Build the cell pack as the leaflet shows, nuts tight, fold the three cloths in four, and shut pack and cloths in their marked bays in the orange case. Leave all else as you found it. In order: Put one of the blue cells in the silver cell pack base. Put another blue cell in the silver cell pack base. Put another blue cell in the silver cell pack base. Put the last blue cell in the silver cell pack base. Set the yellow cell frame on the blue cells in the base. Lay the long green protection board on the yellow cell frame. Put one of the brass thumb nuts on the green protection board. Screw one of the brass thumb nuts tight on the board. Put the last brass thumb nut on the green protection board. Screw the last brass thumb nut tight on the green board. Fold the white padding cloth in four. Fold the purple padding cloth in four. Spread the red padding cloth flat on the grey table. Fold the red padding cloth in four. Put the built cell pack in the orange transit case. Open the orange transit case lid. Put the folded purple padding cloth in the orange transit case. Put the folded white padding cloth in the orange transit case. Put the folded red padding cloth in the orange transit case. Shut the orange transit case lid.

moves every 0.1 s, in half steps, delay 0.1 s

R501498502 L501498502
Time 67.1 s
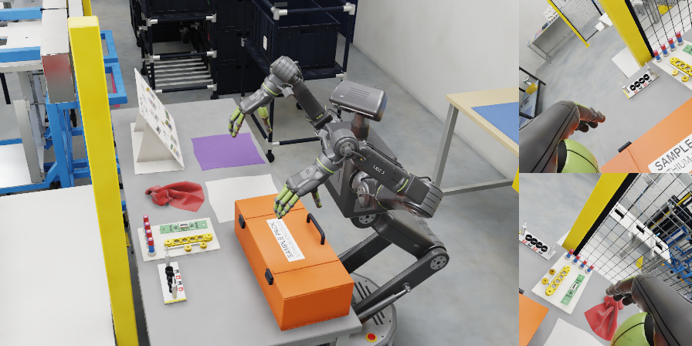C534 R500730649501600499403500474096t515488623i521606624m504606625r487607622l472604602e528712727 L534738562500600500597500526096t515512623i521394624m504394625r487393622l472396602e618732568

R498500509
R496502516498502501500
R491506532
R483512549496504501500
R477516563496506501500
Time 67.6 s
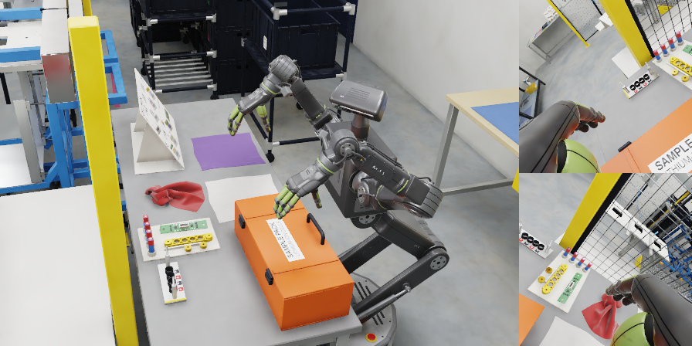C534 R498731654500600498403500476096t515488623i521606624m504606625r487607622l472604602e526712731 L534738561500600500597500526096t515512623i521394624m504394625r487393622l472396602e618732568

R475518575496508501500
R474520581494508502500
R472520581494508502500
R472520581494508500500
R472520581494508500500e498524576
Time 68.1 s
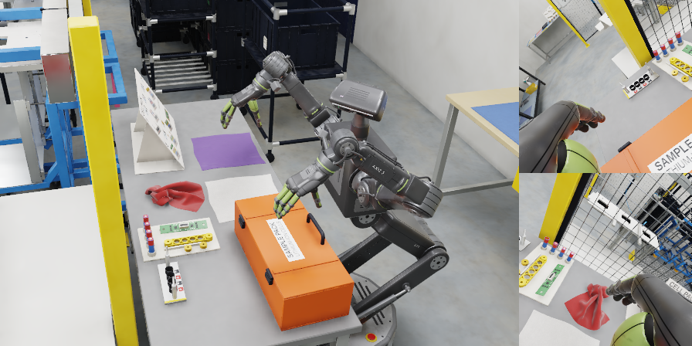C534 R491737674498600493402497483096t515488623i521606624m504606625r487607622l472604602e522717752 L534738562500600500597500526096t515512623i521394624m504394625r487393622l472396602e618732568

R474520579496508501500e503524572
R474520581496508501500e504530570
R472520581494508502500
R472520580494508502500
R474520579496508501500
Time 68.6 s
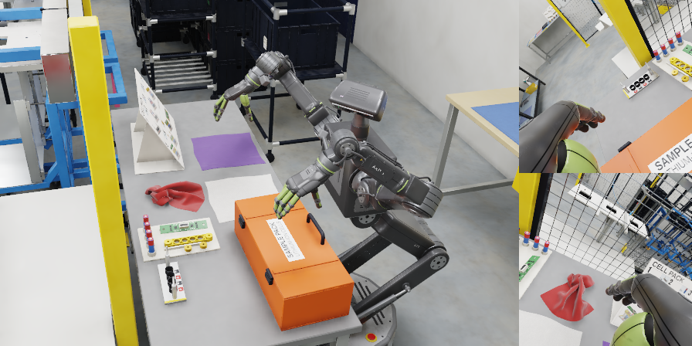C534 R483743696496599487401495491096t515488623i521606624m504606625r487607622l472604602e522725773 L534738562500600500597500526096t515512623i521394624m504394625r487393622l472396602e618733568

R474520581496508501500
R472520581494508502500
R472522580494508502500
R472522581496508501500e524540553
R472520581494508502500e528540550
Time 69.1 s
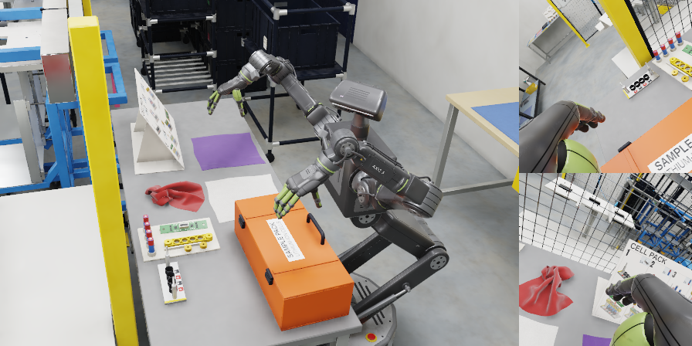C534 R475749718493598483400493499096t515488623i521606624m504606625r487607622l472604602e526738789 L534738562500600500597500526096t515512623i521394624m504394625r487393622l472396602e618733568

R474520579494508502500e524542545
R474522579496508501500e523544541
R474520579494508502500e526542538
R472520580494508502500
R472520580494508502500
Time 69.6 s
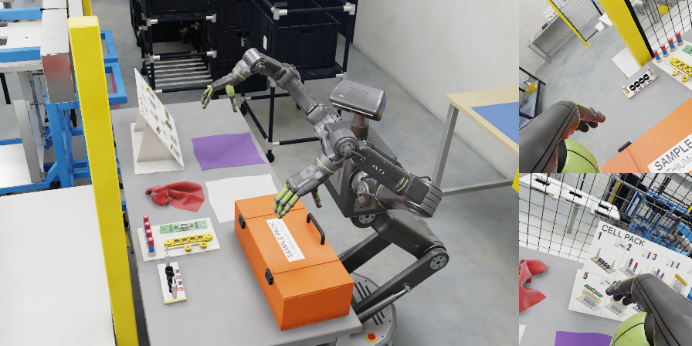C534 R468755740490597478401492507096t515488623i521606624m504606625r487607622l472604602e533749802 L534738562500600500597500526096t515512623i521394624m504394625r487393622l472396602e618733568

R473522577494508502500
R474520579494508502500
R472520580496508501500
R473520577496508501500
R473522577494508502500
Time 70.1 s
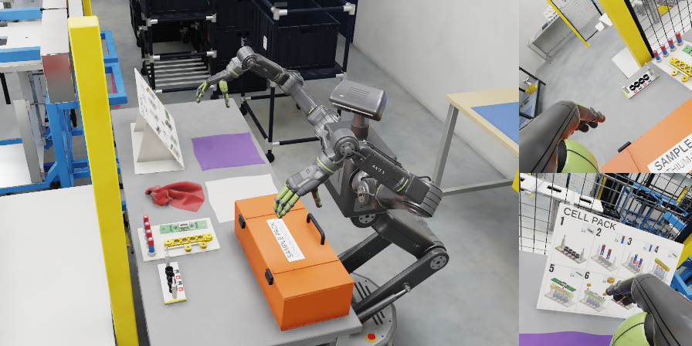C534 R460761762488596474401491515096t515488623i521606624m504606625r487607622l472604602e539760809 L534737562500600500597500526096t515512623i521394624m504394625r487393622l472396602e618733568

R473520577494508502500
R471520578494508502500
R471520578495508504500
R473520577495510504500
R475518570496508501500
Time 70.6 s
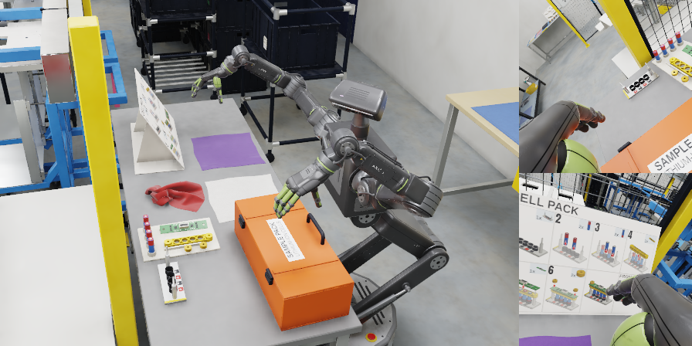C534 R452767783484594470403490523096t515488623i521606624m504606625r487607622l472604602e544766812 L534737562500600500597500526096t515512623i521394624m504394625r487393622l472396602e618733568

R479518563496506501500
R483512547496506501500
R490506528
R493502512
hold
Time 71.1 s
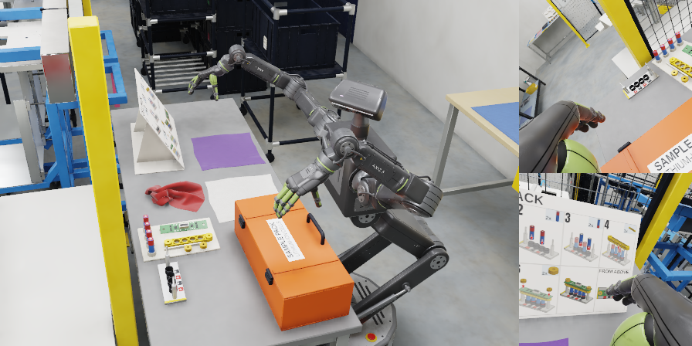C534 R447771797482593467404491528096t515488623i521606624m504606625r487607622l472604602e545768813 L534737562500600500597500526096t515512623i521394624m504394625r487393622l472396602e618733568

hold
hold
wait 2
R501496498
hold
hold
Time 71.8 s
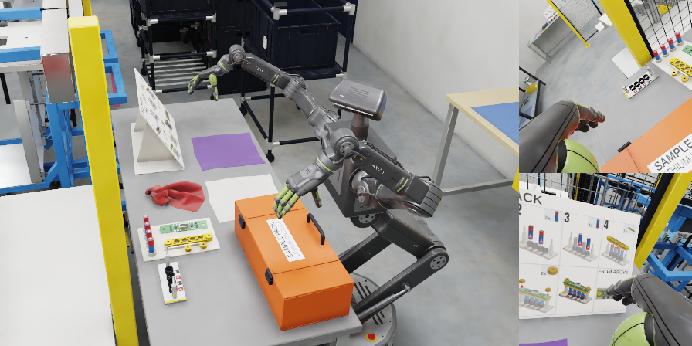C534 R447771797481593468404491528096t515488623i521606624m504606625r487607622l472604602e545768813 L534737562500600500597500526096t515512623i521394624m504394625r487393622l472396602e618733568

hold
R500494500 L500496500
R500484500e502482501 L500486500e500486500
R499472498e504468501 L499472498e500472500
R499460498e502460499 L499460498e500462500
R499454498e498458499 L499454498e499456502
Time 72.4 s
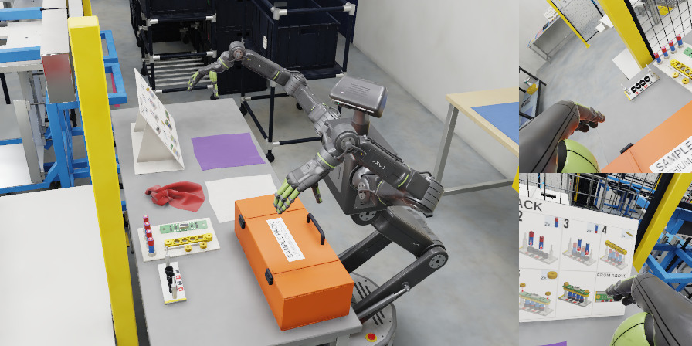C534 R447766797481593468404490528096t515488623i521606624m504606625r487607622l472604602e545764813 L534733562500600500597500526096t515512623i521394624m504394625r487393622l472396602e618729568

R500450500e498456499 L500450500e499454502
R500452500e498456499 L500452500e499454502
R500456500e500460500 L500458500e500458500
R500456500e500460500 L501460498e500460500
R500458500e502460499 L501460498e500462500
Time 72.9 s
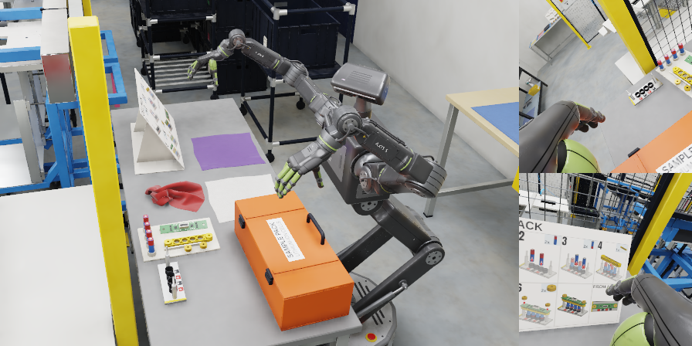C534 R447753797481593468404491528096t515488623i521606624m504606625r487607622l472604602e544752812 L533720562500600500597500526096t515512623i521394624m504394625r487393622l472396602e617717569

R501462498e502462501 L499462498e500462500
R501462498e502462501 L500462500e499462498
R500458500e500462500 L502460499e500460500
R500460500e500462500 L502462499e500462500
R501462498e502462501 L500462500e500462500
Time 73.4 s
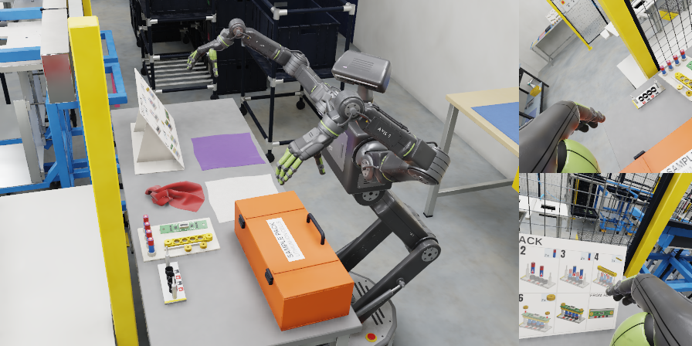C534 R447742797482593468404491528096t515488623i521606624m504606625r487607622l472604602e544741812 L534709562500600500597500526096t515512623i521394624m504394625r487393622l472396602e617706569

R501460498e502464501 L499462498e500462500
R502460499e500464500 L501462498e500462500
R500470500e502466501 L502470499e503468495
R500480500e505476503 L502482499e505480494
R502492499
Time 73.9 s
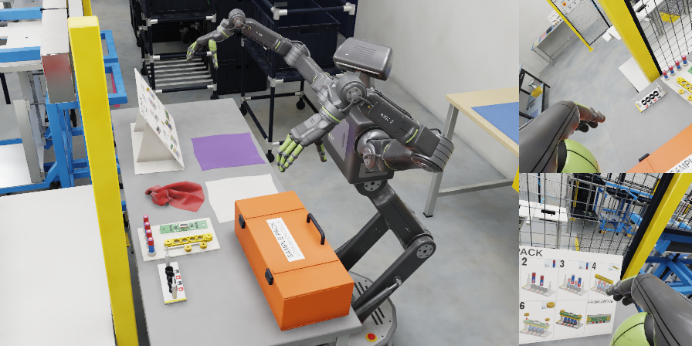C534 R447733797481593468404490528096t515488623i521606624m504606625r487607622l472604602e545731812 L533700562500600500597500526096t515512623i521394624m504394625r487393622l472396602e618696568

hold
hold
hold
hold
R501496498
R498496492498500501500
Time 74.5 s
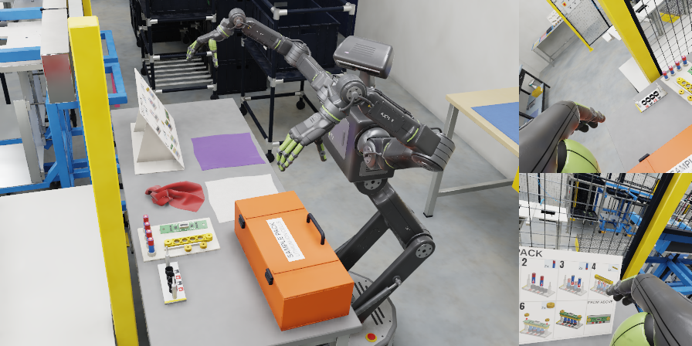C534 R447733797482593468404491528096t515488623i521606624m504606625r487607622l472604602e545730813 L533700562500600500597500526096t515512623i521394624m504394625r487393622l472396602e618695568

R494492481494500502500
R490490467490500503500
R485488452485500505500
R481486439480500504500
R479482425474500504500
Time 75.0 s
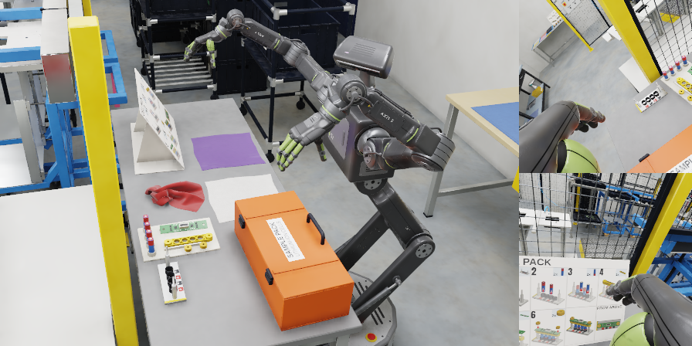C534 R445731790480590461405491528096t515488623i521606624m504606625r487607622l472604602e543729812 L533700562500600500597500526096t515512623i521394624m504394625r487393622l472396602e618695568

R479480410467498502500
R479480396462498499500
R480482385457498496500
R484482373452498494500
R492482364446498487500
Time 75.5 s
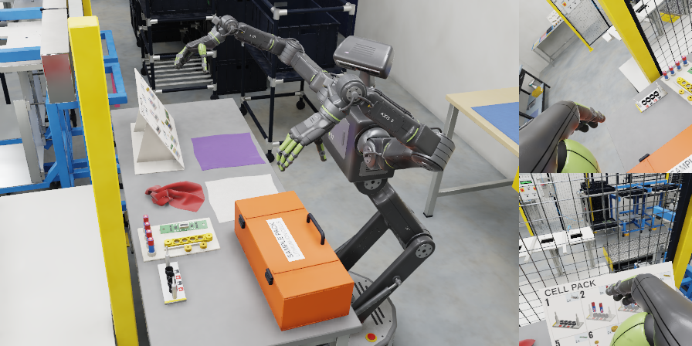C534 R438726762480572434404500529096t515488623i521606624m504606625r487607622l472604602e537726808 L533700562500600500597500526096t515512623i521394624m504394625r487393622l472396602e618695568

R498482356440498481500
R506484354436496474500
R514486352433496464500
R518488352429496453500
R524492357426496443500
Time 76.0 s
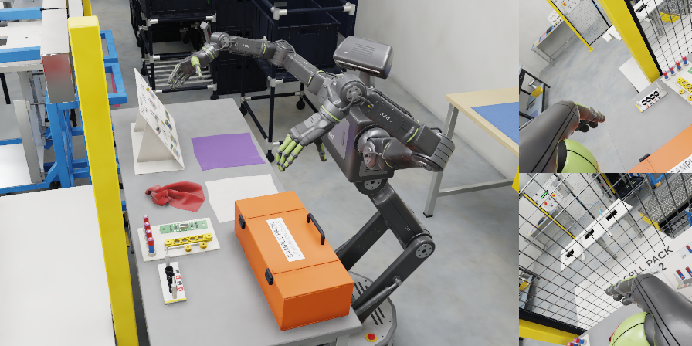C534 R438720721494527404408536516096t515488623i521606624m504606625r487607622l472604602e526725801 L533700562500600500597500526096t515512623i521394624m504394625r487393622l472396602e618695568

R528496364423498433500
R531496374423498425500
R532498384424498414500
R527500398423498406500
R519500413421500397500
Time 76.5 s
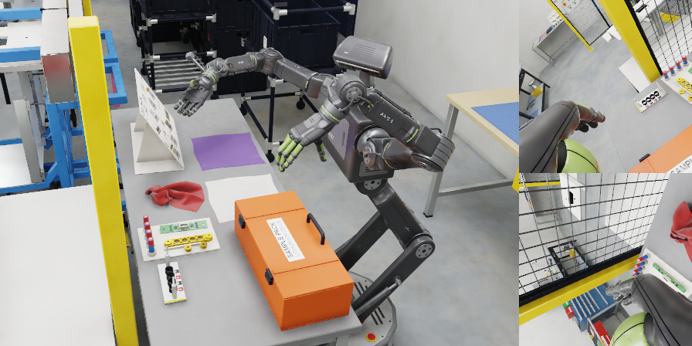C534 R445717684489459409451581469096t515488623i521606624m504606625r487607622l472604602e514729790 L533700562500600500597500526096t515512623i521394624m504394625r487393622l472396602e618695568

R508500431418502389500
R494500452416506381500
R477500480418512383500
R468502504423516392500
R462508520430520400500
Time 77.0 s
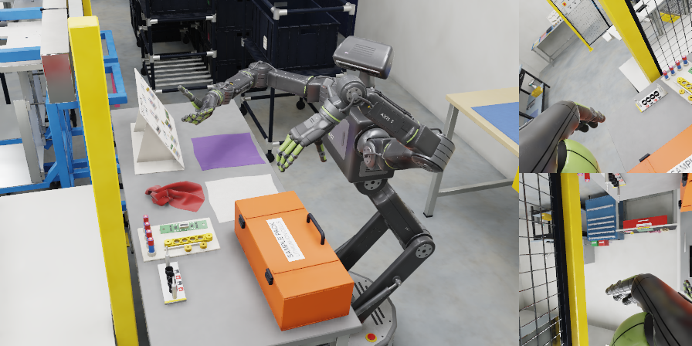C534 R441717669427448456523541412096t515488623i521606624m504606625r487607622l472604602e506739779 L533700561500600500597500526096t515512623i521394624m504394625r487393622l472396602e618695568

R462516532438522406500
R469522536446524412500
R480530537452526416500
R491534534457524421500
R503540530464522423500
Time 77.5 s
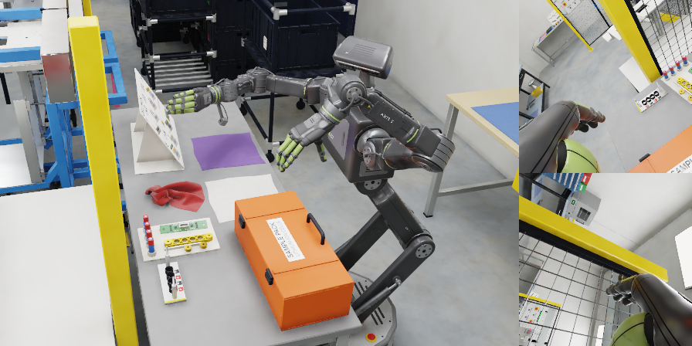C534 R431726678402515490505468405096t515488623i521606624m504606625r487607622l472604602e504743775 L533700562500600500597500526096t515512623i521394624m504394625r487393622l472396602e618695568

R516540524470520428500e499502496
R527540519473518431500
R536540514478514436500
R543538512482512441500
R547530511486512446500
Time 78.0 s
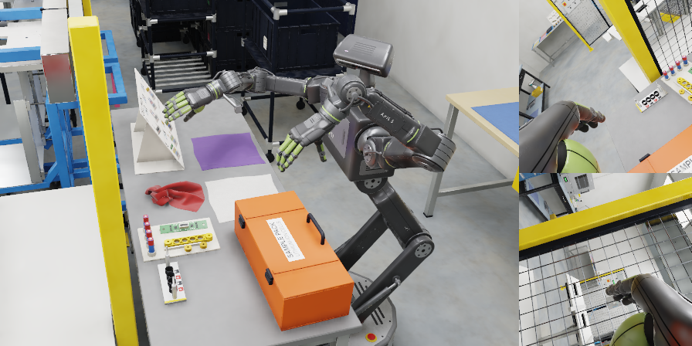C534 R437740683432573493460454421096t515488623i521606624m504606625r487607622l472604602e503743774 L533700562500600500597500526096t515512623i521394624m504394625r487393622l472396602e618695567

R548526508491510448500e496504493
R548520506493506456500e495502491
R546516507495506462500e498504494
R540508509496504468500
R533508507498502473500
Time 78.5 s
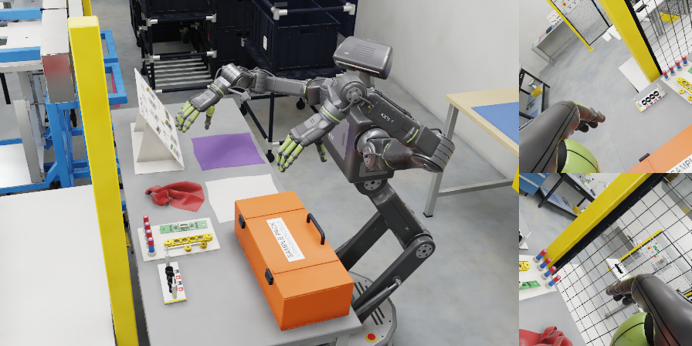C534 R452748685470595489436471429096t515488623i521606624m504606625r487607622l472604602e503744773 L533700562500600500597500526096t515512623i521394624m504394625r487393622l472396602e618695568

R527508506500502479500
R522502504500502485500
R514498504499502490500
hold
R501498504
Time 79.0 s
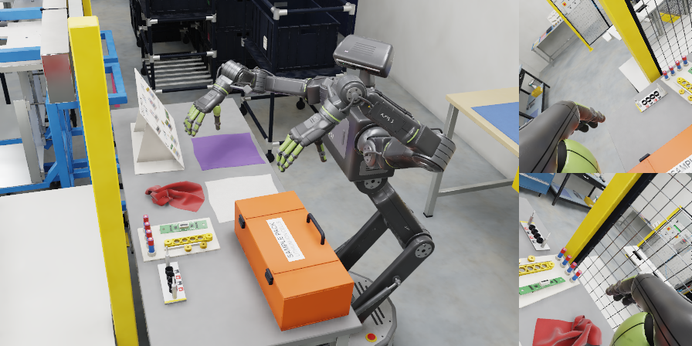C534 R459750686487598488430483431096t515488623i521606624m504606625r487607622l472604602e503743773 L533700562500600500597500526096t515512623i521394624m504394625r487393622l472396602e618695568

hold
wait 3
R503498503
R504498505
hold
hold
